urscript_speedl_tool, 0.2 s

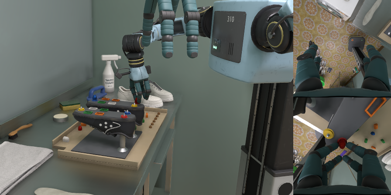R -9 338 1137, 16 98 7, -37 0 93, 17, tips 17 -16 130, 19 17 131, -19 8 128, -19 -8 128. L 34 51 485, 0 100 0, -23 0 97, 112, tips 19 66 131, 19 -66 131, -19 -66 131, -19 66 131. Base. Camera 1413, 1 28 96, 100 -3 0

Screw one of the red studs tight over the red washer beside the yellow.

speedl(in_tool([0.006, 0.031, 0.001, -0.25, 0.02, -1.71]), a=5) # right
rq_move(212) # right
set_thumb([0.000, 0.000, 0.000]) # right
set_index([0.000, 0.000, 0.000]) # right
set_middle([0.000, 0.011, 0.003]) # right
set_ring([0.000, -0.010, 0.003]) # right
speedl(in_tool([0.000, 0.000, 0.000, 0.00, 0.00, 0.00]), a=5) # left
rq_move(0) # left
set_thumb([0.000, 0.000, 0.000]) # left
set_index([0.000, 0.000, 0.000]) # left
set_middle([0.000, 0.000, 0.000]) # left
set_ring([0.000, 0.000, 0.000]) # left
set_base([0.000, 0.000, 0.00])
